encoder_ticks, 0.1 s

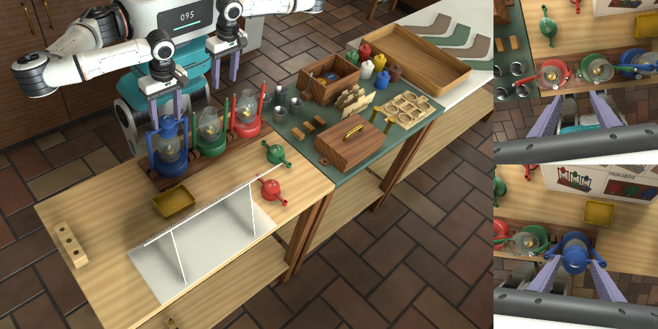R joints 103 55 -86 131 -75 96 77, 325 -197 210, 0 0 -100, -1 -100 0, 66. L joints 104 24 -82 125 -72 94 -76, 284 52 226, 0 0 -100, 2 -100 0, 62. Torso joints 377. Base. Camera 1107 -633 1059, -45 47 -76, 63 77 10
3217,2673,1067,3537,1194,3137,2928,66,3226,2318,1114,3476,1225,3112,1188,62,377,0,0,2048

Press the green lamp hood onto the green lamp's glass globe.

3242,2677,1097,3522,1237,3170,2863,66,3220,2346,1095,3442,1207,3115,1225,70,377,0,0,2048
